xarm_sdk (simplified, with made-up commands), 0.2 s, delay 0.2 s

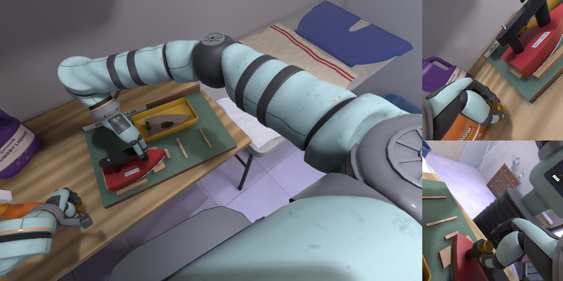R 409 -2 136, -1 1 -100, -97 -26 1, 30, tips 12 18 104, 18 60 105, 3 60 105. L 360 202 55, 0 0 -100, -100 2 0, 15, tips 12 -23 105, 18 -49 106, 3 -52 105. Base. Camera 88 -33 620, 43 -27 -86, -49 -87 3
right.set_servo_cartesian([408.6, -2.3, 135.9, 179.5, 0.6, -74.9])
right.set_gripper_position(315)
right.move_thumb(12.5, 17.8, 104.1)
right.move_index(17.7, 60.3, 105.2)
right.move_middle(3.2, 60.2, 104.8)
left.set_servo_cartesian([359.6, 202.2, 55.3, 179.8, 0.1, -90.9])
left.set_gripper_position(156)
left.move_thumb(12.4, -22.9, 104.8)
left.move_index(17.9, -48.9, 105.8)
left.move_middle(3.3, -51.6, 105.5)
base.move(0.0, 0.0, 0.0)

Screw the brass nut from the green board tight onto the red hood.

right.set_servo_cartesian([410.1, -3.2, 136.4, 180.0, -0.1, -26.4])
right.set_gripper_position(320)
right.move_thumb(12.5, 17.9, 104.1)
right.move_index(17.7, 60.4, 105.2)
right.move_middle(3.2, 60.3, 104.7)
left.set_servo_cartesian([359.6, 201.8, 55.5, 179.8, 0.1, -91.0])
left.set_gripper_position(6)
left.move_thumb(14.3, -39.7, 99.9)
left.move_index(16.9, -37.7, 101.6)
left.move_middle(3.7, -46.7, 103.3)
